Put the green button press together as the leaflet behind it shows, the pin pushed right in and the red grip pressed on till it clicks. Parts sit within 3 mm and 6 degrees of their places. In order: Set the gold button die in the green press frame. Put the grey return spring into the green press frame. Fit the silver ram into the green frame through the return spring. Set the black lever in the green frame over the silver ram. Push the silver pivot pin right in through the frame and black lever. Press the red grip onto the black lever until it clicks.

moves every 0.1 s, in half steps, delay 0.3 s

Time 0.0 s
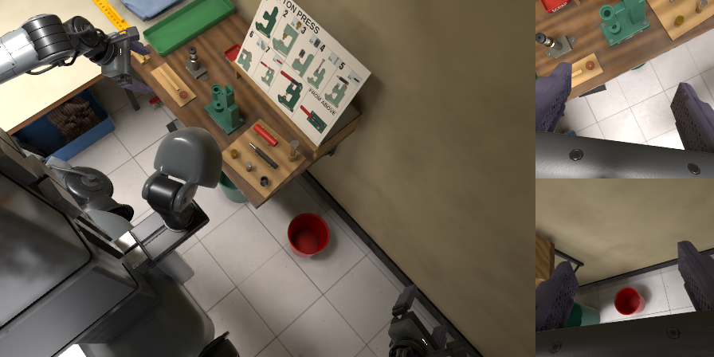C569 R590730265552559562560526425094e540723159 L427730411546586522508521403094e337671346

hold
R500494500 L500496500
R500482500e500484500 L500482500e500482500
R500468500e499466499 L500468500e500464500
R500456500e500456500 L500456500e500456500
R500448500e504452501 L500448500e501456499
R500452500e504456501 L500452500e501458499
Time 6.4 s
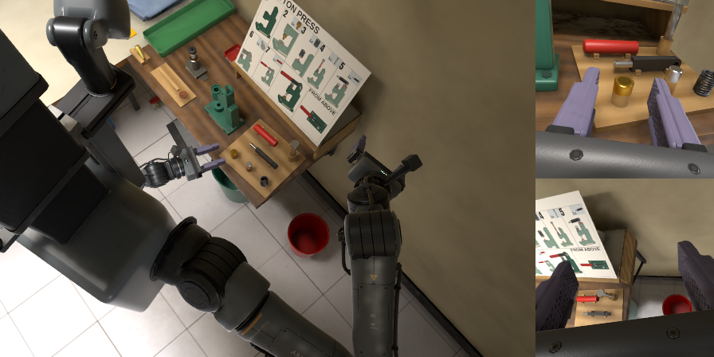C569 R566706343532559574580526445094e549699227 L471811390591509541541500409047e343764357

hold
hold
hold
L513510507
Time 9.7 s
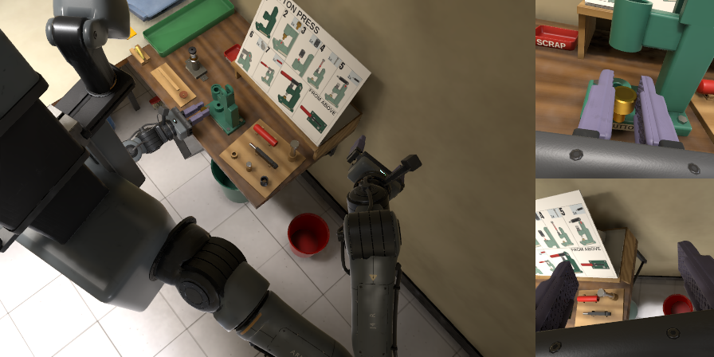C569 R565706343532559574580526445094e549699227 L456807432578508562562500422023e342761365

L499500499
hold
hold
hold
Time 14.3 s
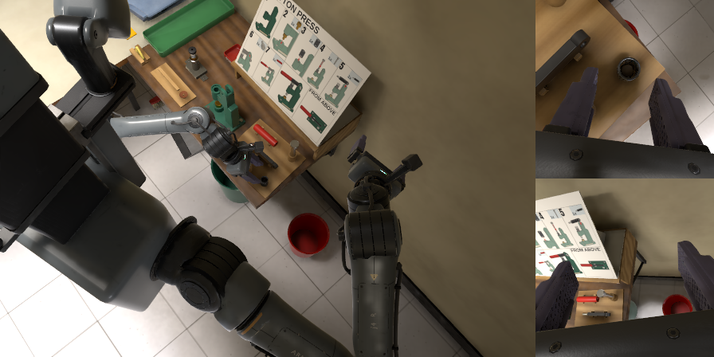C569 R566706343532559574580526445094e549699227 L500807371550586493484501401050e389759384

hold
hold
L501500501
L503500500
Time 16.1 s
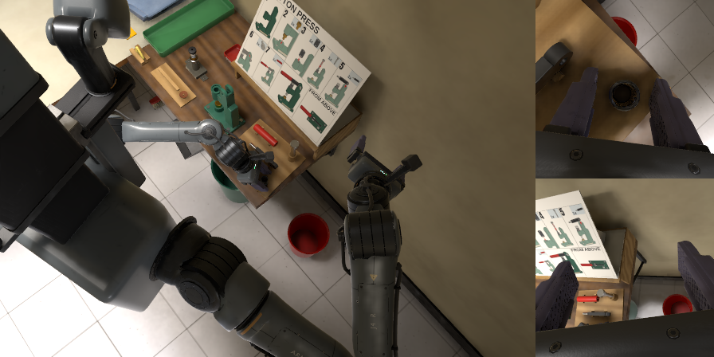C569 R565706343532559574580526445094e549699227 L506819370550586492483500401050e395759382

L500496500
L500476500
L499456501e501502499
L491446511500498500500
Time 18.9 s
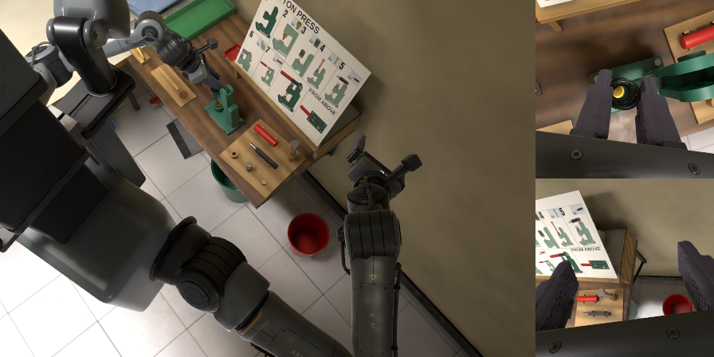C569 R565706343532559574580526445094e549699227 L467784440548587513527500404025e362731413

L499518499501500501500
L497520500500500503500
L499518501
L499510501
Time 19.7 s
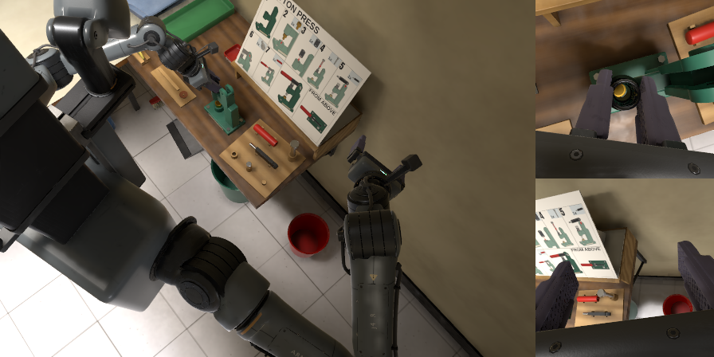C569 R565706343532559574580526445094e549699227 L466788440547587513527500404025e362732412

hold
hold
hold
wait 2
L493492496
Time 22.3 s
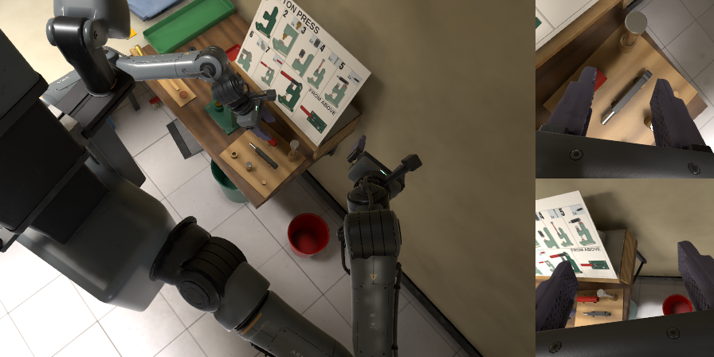C569 R565706343532559574580526445094e549699227 L513784396552585489480500402052e406729408

hold
L501500501
hold
L500500500
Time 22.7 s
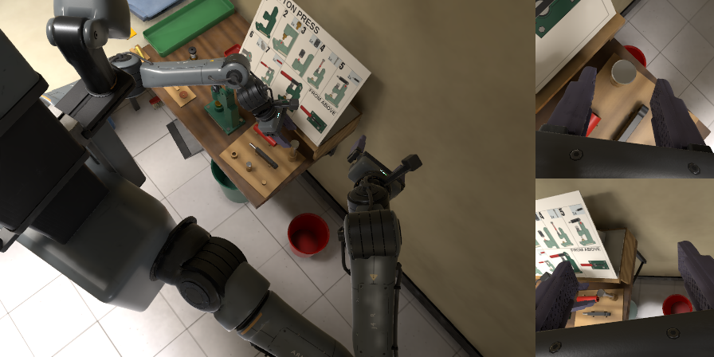C569 R565706343532559574580526445094e549699227 L524788393552584485473500404052e414727405

L504508499
L511520497499500499500
L514530495
L516532493
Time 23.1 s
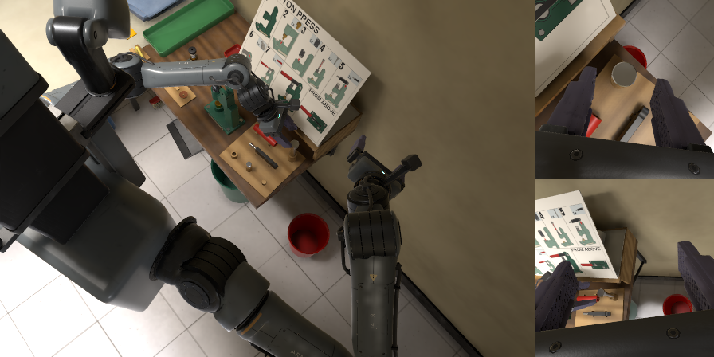C569 R565706343532559574580526445094e549699227 L525788394552584486473500404052e414727405

L516530496
L514524497
L510516499500500500460
L504508499500500500460
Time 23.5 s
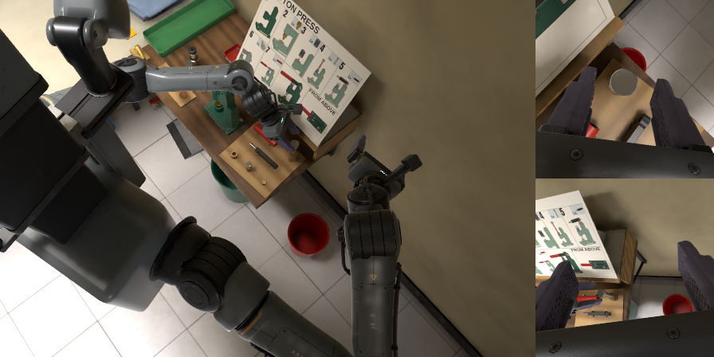C569 R565706343532559574580526445094e549699227 L527793393553584485473500404052e417729403

L501502499500500500460
hold
L499500501500500500460
L499500501500500500466
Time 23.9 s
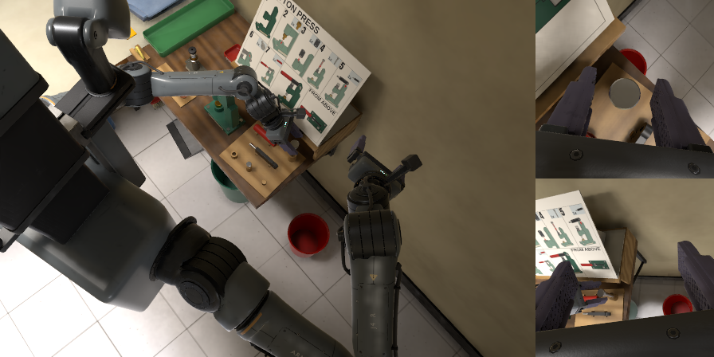C569 R565706343532559574580526445094e549699227 L530797392553584485473500404052e419729401

hold
L500500500
L500486500
L500464500
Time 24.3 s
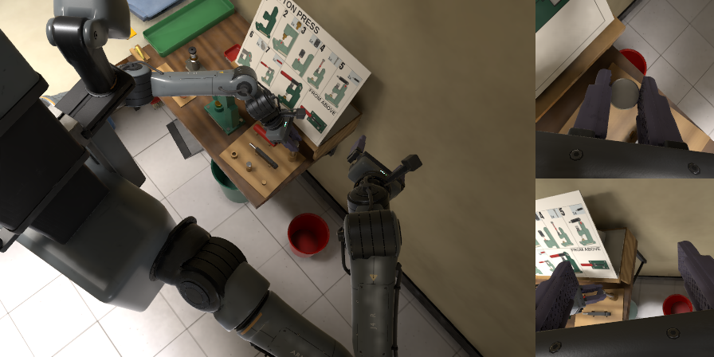C569 R565706343532559574580526445094e549699227 L530797392553583485473500404027e419729401

L501438501
L499420504e498478516
L490416510
L479418521
L461424541
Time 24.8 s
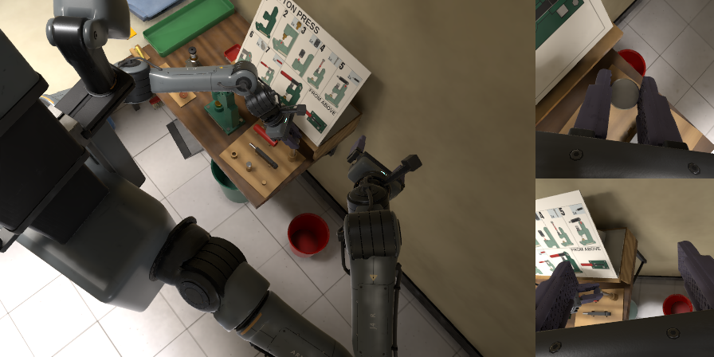C569 R565706343532559574580526445094e549699227 L529788392553584485473500404027e419726403

L444430560
L430436571500500500500
L424438577e433460546
L423440578e427448546
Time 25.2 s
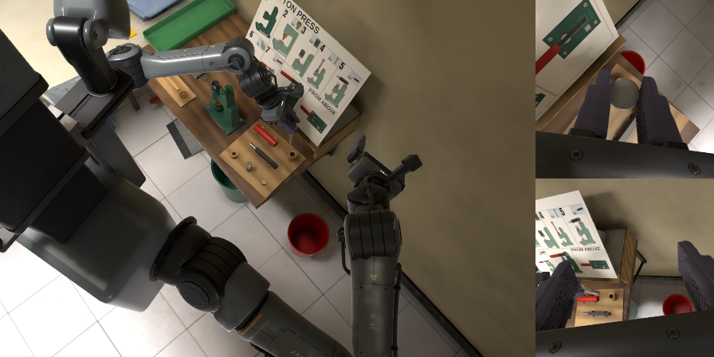C569 R565706343532559574580526445094e549699227 L523770399553584485473500404027e412719411

L421444580e425438543
L417450578e419436537
L410458577e418448527
L406468575e415454519
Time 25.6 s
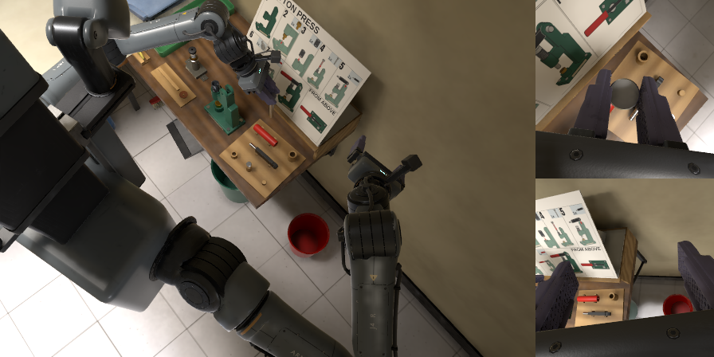C569 R565706343532559574580526445094e549699227 L506757416553584485473500404027e396709421

L403478572e412452513
L407486563e415462505
L417496544
L438506522
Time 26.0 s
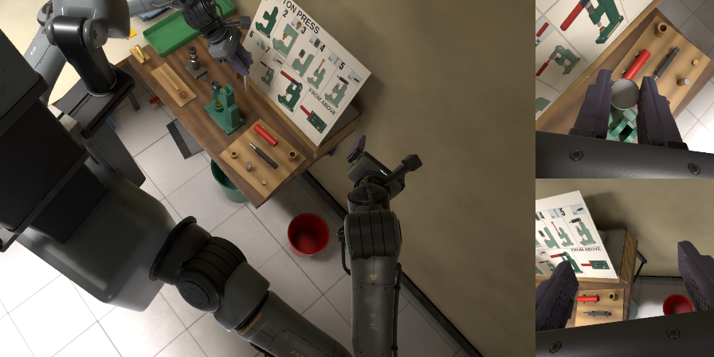C569 R565706343532559574580526445094e549699227 L486748433553584485473500404027e376697425

L455514497
L472522488
L487532493
L497528497
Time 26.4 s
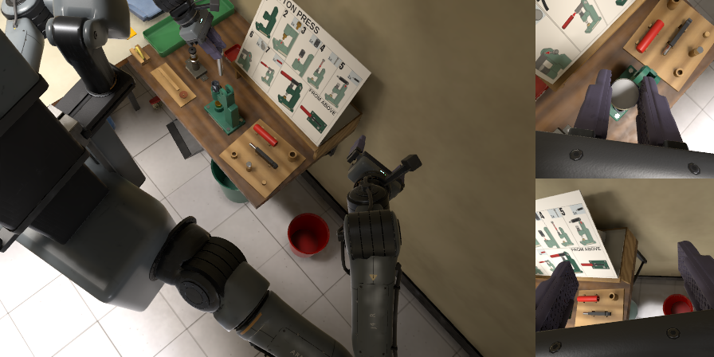C569 R565706343532559574580526445094e549699227 L469748441553584485473500404027e363696425

L500512500
hold
hold
hold
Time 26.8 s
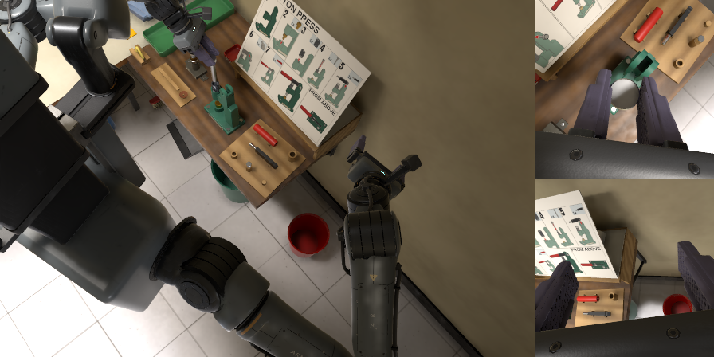C569 R565706343532559574580526445094e549699227 L466754439553584485473500404027e361699424

L500516500
L500532500501500501500
L501540499
L503538500
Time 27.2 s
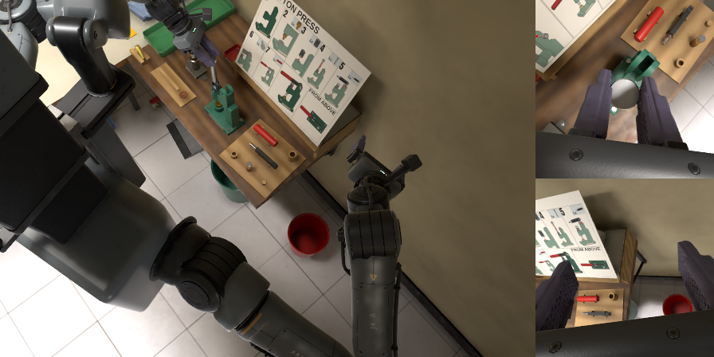C569 R565706343532559574580526445094e549699227 L466754439553584485473500404027e361699424

L499532501
L499522501
L499518501
L500518500
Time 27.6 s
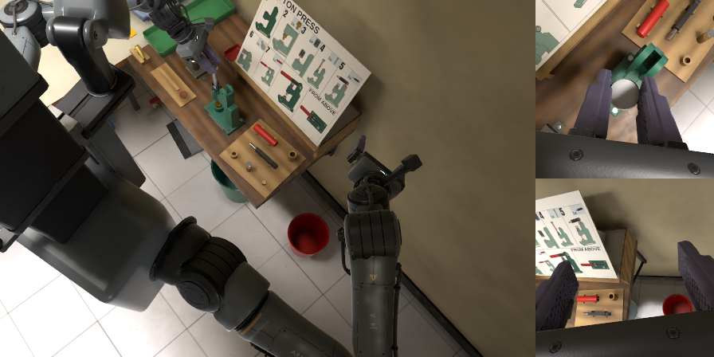C569 R565706343532559574580526445094e549699227 L467764439552584486473500404027e361703423

L500528500
L500540500
L500548500
L499548501
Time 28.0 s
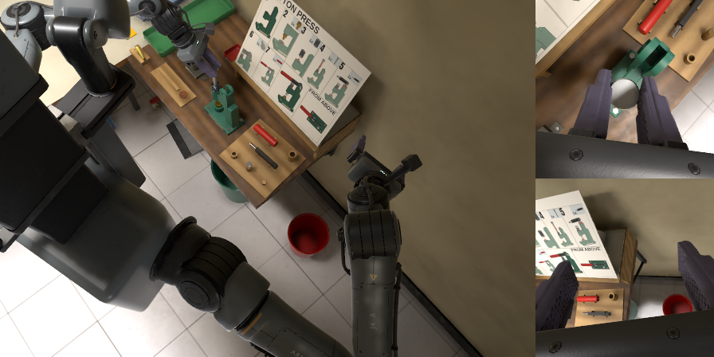C569 R565706343532559574580526445094e549699227 L466768439552584486473500404027e361704423

L499544501
L500536500
L500520500
hold
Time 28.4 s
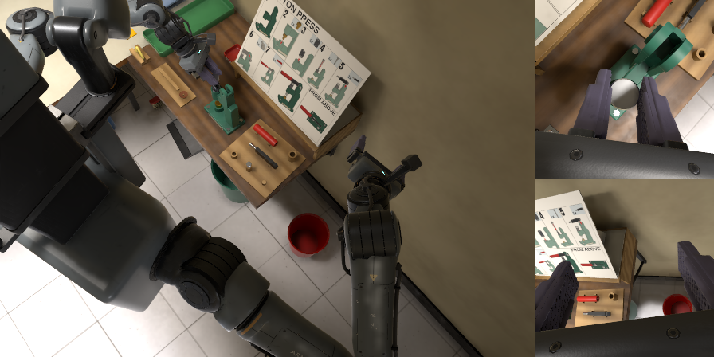C569 R565706343532559574580526445094e549699227 L466779439552584486473500404027e362708422

hold
hold
hold
L500500500500500500521
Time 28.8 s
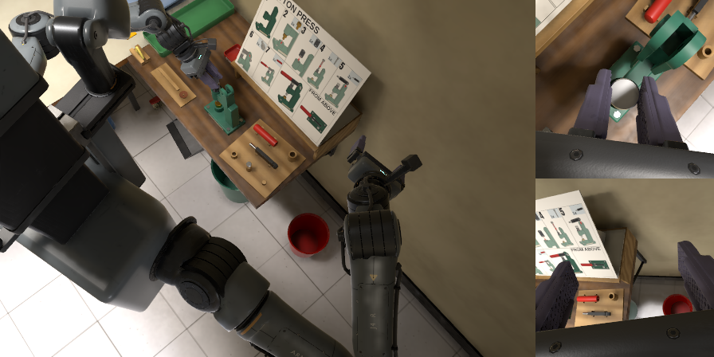C569 R565706343532559574580526445094e549699227 L466783439552584486473500404027e363711422

hold
hold
hold
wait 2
L497488500
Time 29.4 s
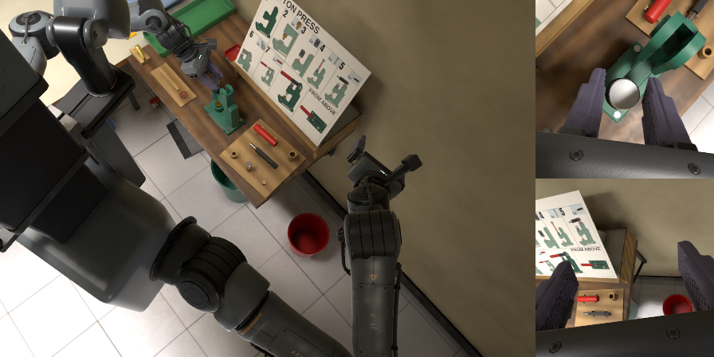C569 R565706343532559574580526445094e549699227 L466783439552584486473500404048e363711422

L490468501
L487450498
L489440494501502501500
L500446483501506501490
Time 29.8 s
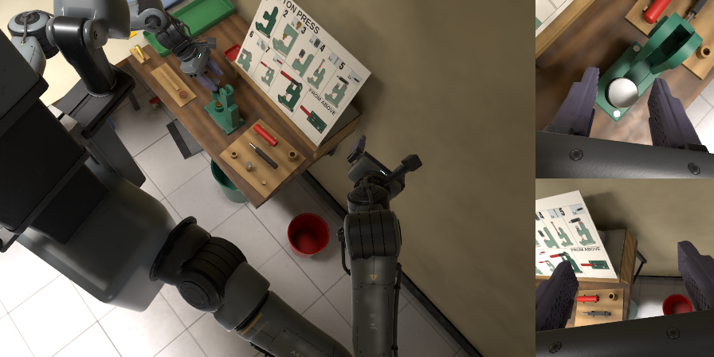C569 R565706343532559574580526445094e549699227 L466781439552584486473500404048e362710422

L519460468499510501500
L537472447499514501500
L556478429501518501500
L569488416501522501500
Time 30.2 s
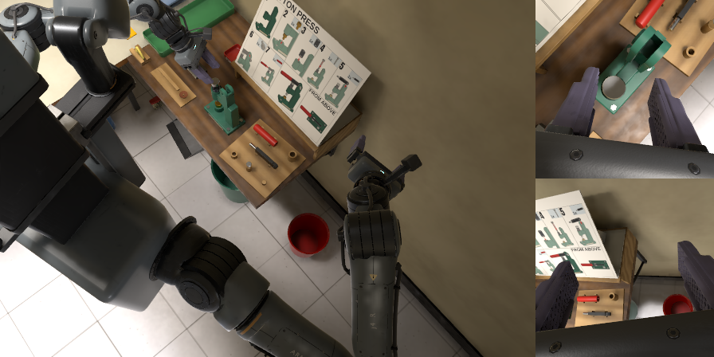C569 R565706343532559574580526445094e549699227 L466768435551585484469500405048e361705423

L576498412500524503500
L576514412500524503500
L573534417501524501500
L569556427501522501500
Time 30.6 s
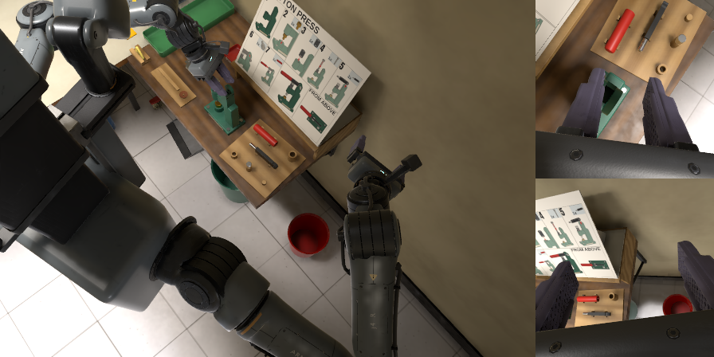C569 R565706343532559574580526445094e549699227 L480765417546585476454500411038e375705424

L564574437500518500500
L559586446500516500500
L550594454501516501500
L537600464501514501500
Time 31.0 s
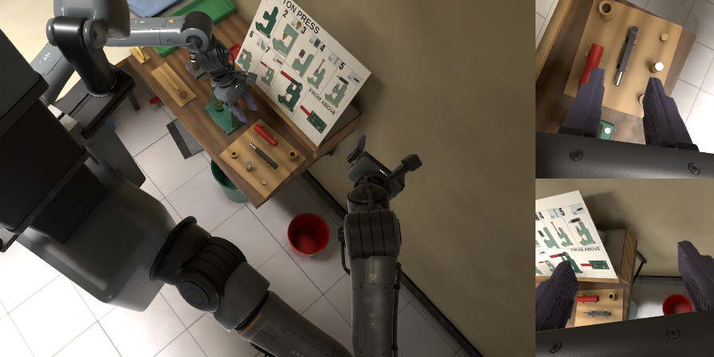C569 R565706343532559574580526445094e549699227 L494774403541586470441500419038e390708422

L524602476500510500500
L513588487
L504564496501502499500
L500536500
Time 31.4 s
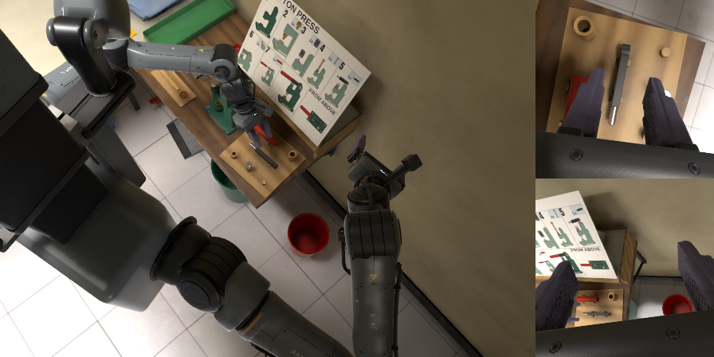C569 R565706343532559574580526445094e549699227 L505799392537586465432500427038e408718413

hold
L499502501
hold
hold
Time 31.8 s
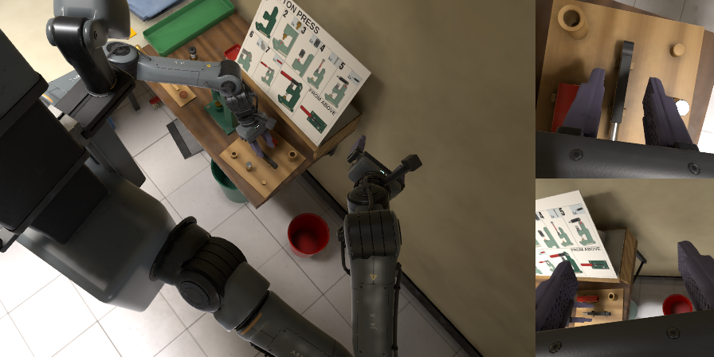C569 R565706343532559574580526445094e549699227 L505808392537586465431500428038e410722410

L501518499
L503536497500502503500
L503542494
L504540496
L501538499
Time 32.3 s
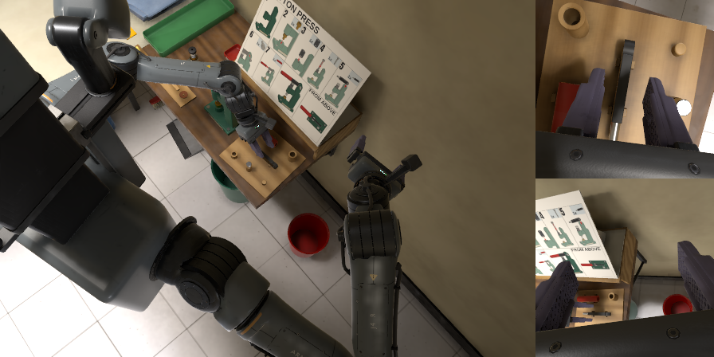C569 R565706343532559574580526445094e549699227 L505811392536587466431500428038e412724409

L501530499500500500462
L501516499
hold
hold
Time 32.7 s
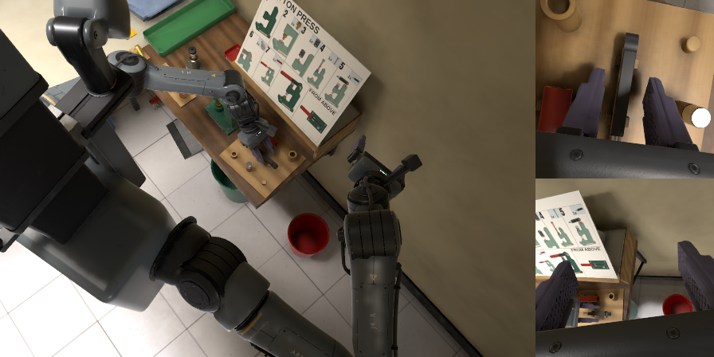C569 R565706343532559574580526445094e549699227 L506819391535587465430499428038e415727405

hold
hold
L500496500
L501476501
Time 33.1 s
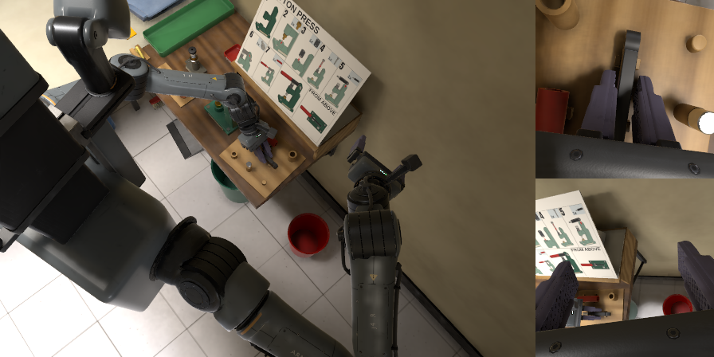C569 R565706343532559574580526445094e549699227 L506821391535587465430499428012e415727405

L501448501
L497414506
L493390510500502500500
L491378514499506499500
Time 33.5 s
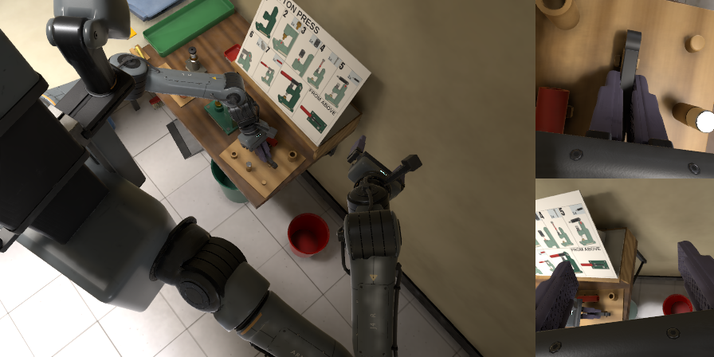C569 R565706343532559574580526445094e549699227 L506817391535587465430500428011e414725407

L487376515499506499500
L481376521500506500500
L476382529
L464404543
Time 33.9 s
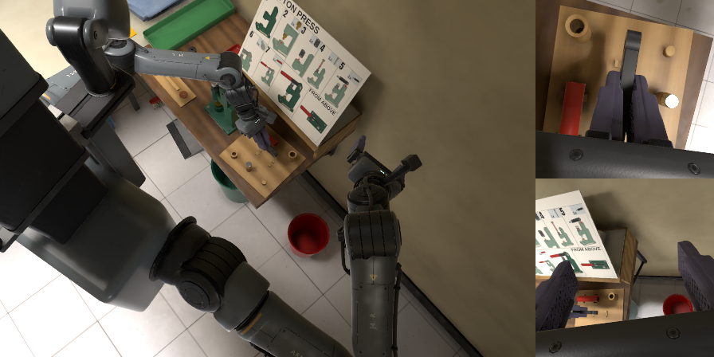C569 R565706343532559574580526445094e549699227 L505796393535587465429500429011e409716414

L447428557
L433454574497498500500
L423474587499494499500
L420488592500492500500
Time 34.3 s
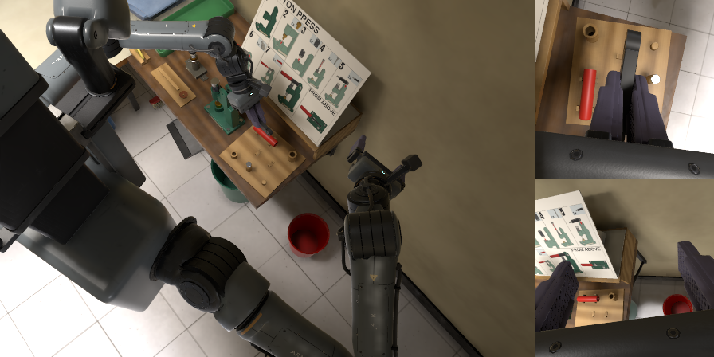C569 R565706343532559574580526445094e549699227 L497770401534587464427500431011e399701422

L418494594500494500500e433472512
L417498592500494500500e435472508
L417500592500492500500
L430508577500494500500
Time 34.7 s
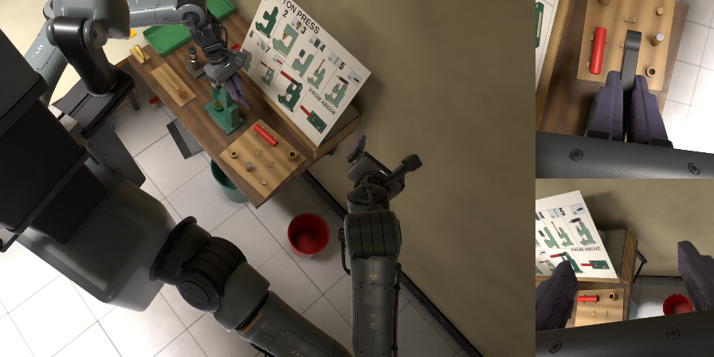C569 R565706343532559574580526445094e549699227 L482765418536587465430500428011e386699425

L447518560500496500500e475484500
L468534536e490492498
L487544518501498501500
L504542496
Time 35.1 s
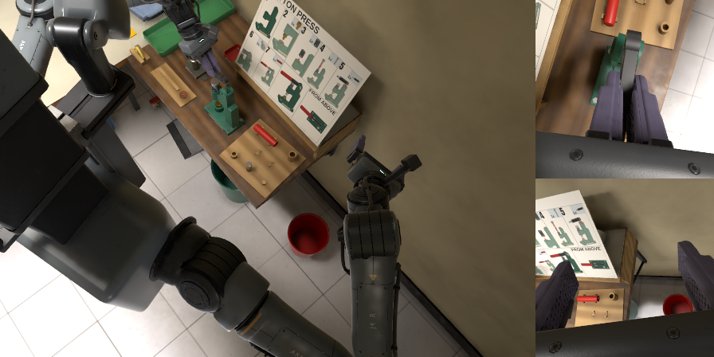C569 R565706343532559574580526445094e549699227 L463766439538586467434500425011e373693426

L511526486
L510510490
hold
hold
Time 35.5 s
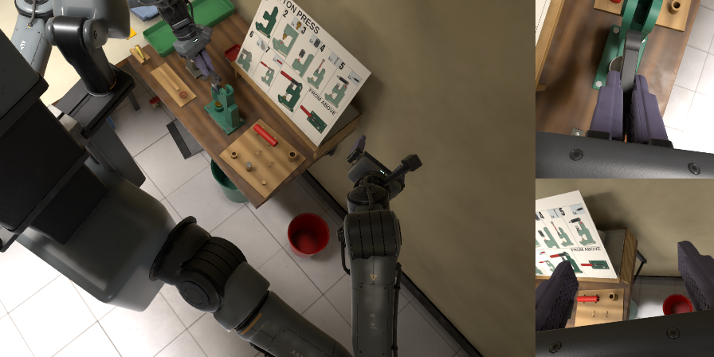C569 R565706343532559574580526445094e549699227 L461774442538587467435500424011e373695426

L503498494
L506500492500498500500
L503502492
hold
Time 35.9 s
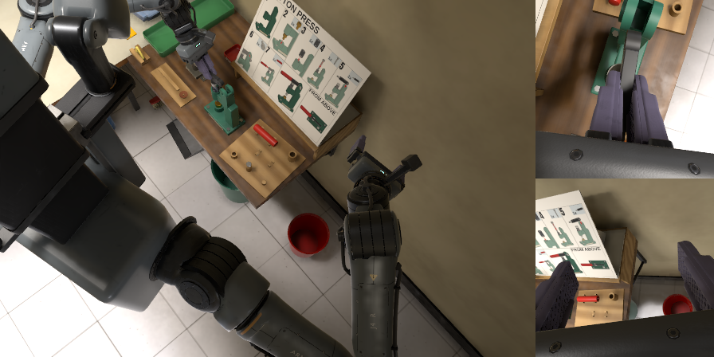C569 R565706343532559574580526445094e549699227 L462775440538587468435500424011e374697426

L499500496
L499500496499502499500
L503500497499510499500
L509502497500518500500
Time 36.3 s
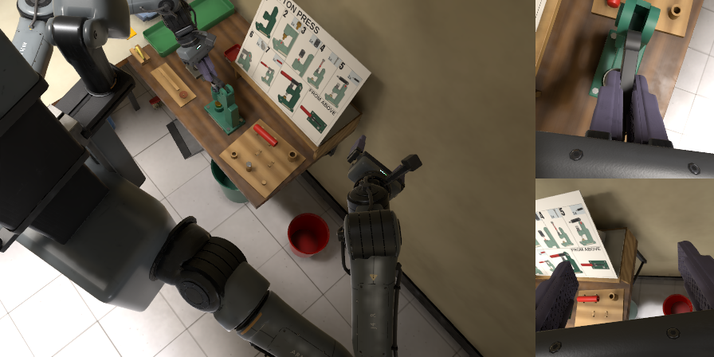C569 R565706343532559574580526445094e549699227 L463776439538587468435500424011e373697425

L516504493500520500500
L520506489499518501500
L520508486500512500500
L519508482500506500500
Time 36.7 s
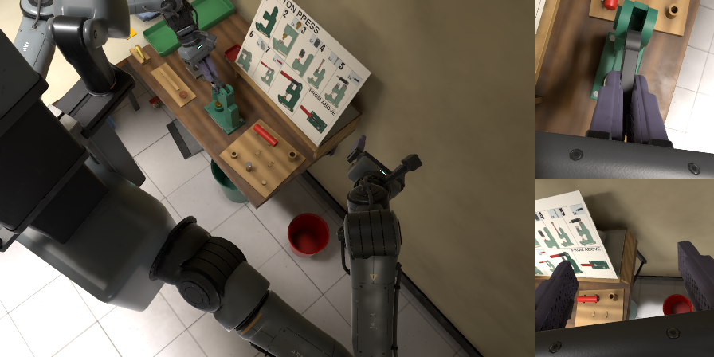C569 R565706343532559574580526445094e549699227 L464776438536586465429501429011e379696426

hold
L503500497
hold
hold
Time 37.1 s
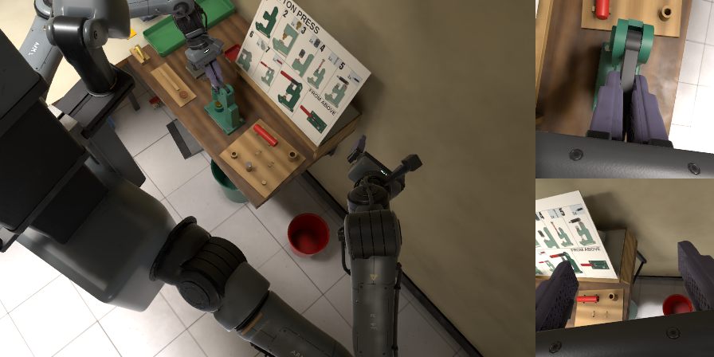C569 R565706343532559574580526445094e549699227 L468778435533586462424500435011e383697425

L501500499500500500517
hold
hold
hold
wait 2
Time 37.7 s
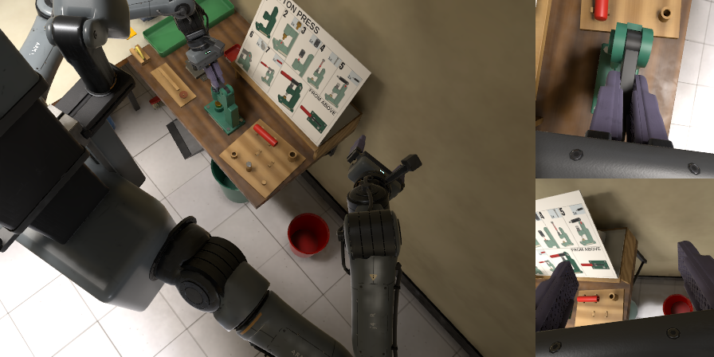C569 R565706343532559574580526445094e549699227 L468778435532587462424500435011e384697425

L499498501
L497478503
L496456501500500500512
L494446494501500501500
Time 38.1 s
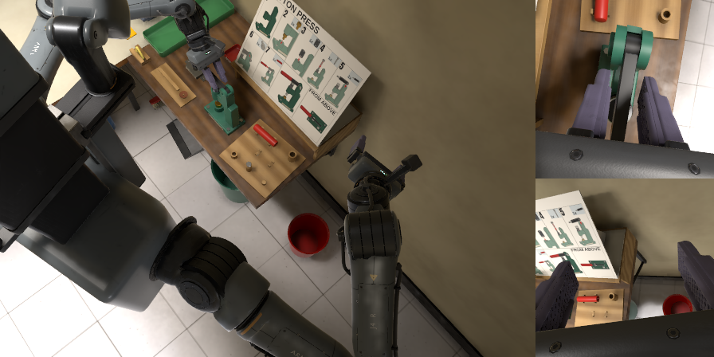C569 R565706343532559574580526445094e549699227 L469778435533586462424500435028e384697425

L496448482504500504500e483466503
L500466460507498507500e484466504
L508488439510498510500e494480503
L518506415515498513500
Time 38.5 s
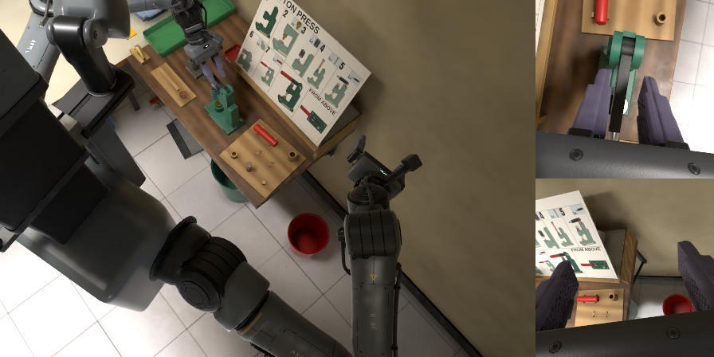C569 R565706343532559574580526445094e549699227 L468769434532587463424500435028e380691426

L525518400520496517500
L534534397518496519500
L541548404517496517500
L546562416518496516500
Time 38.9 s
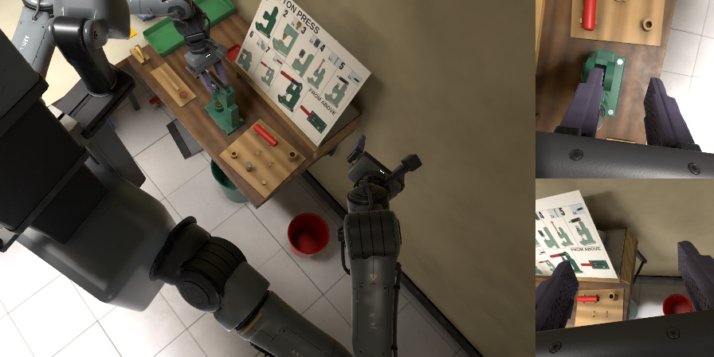C569 R565706343532559574580526445094e549699227 L469766422526592471425500434040e380688426

L550574423517496514500
L552580430515496516500
L552582436514496514500
L544584445514498511500
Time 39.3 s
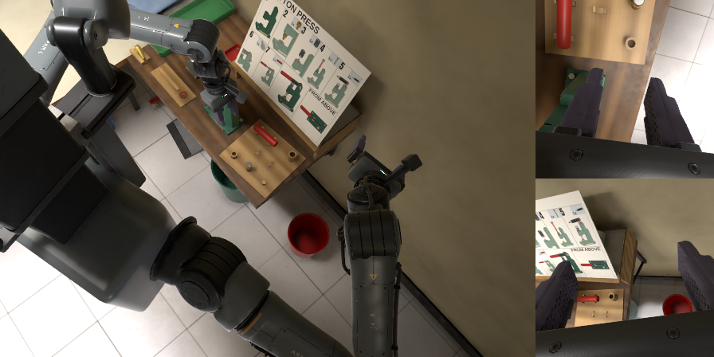C569 R565706343532559574580526445094e549699228 L478777400514598485427500431040e398692423

L533584457511498509500
L520568475508498506500
L509548489
L503524497
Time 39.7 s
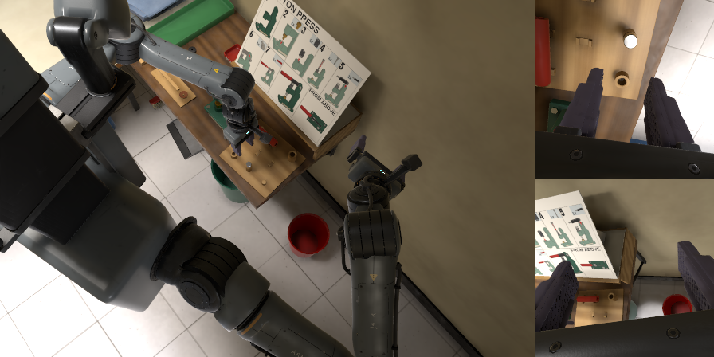C569 R565706343532559574580526445094e549699228 L490798385502600497429500429040e426703408

L500508500500500500500
hold
hold
L499518501
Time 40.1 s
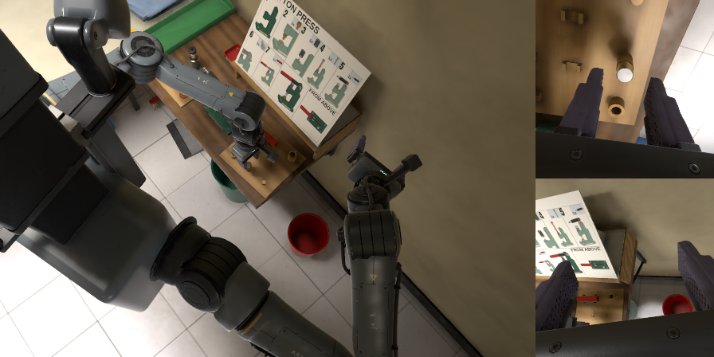C569 R565706343532559574580526445094e549699227 L492807382500600500430500429040e429707404

L499536501
L499540499
L500534500500502500460
L500520500
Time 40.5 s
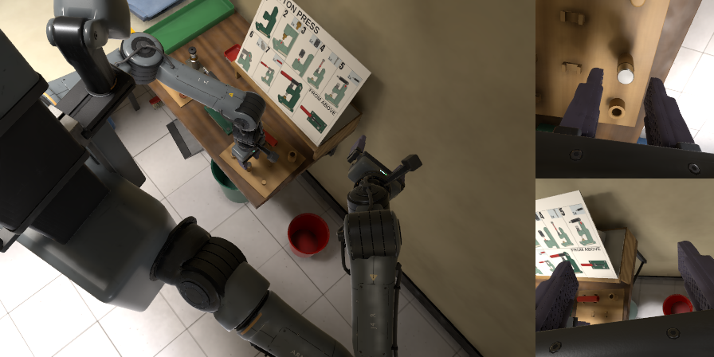C569 R565706343532559574580526445094e549699227 L492809382500600500430500429040e429709403

L500506500
hold
hold
hold
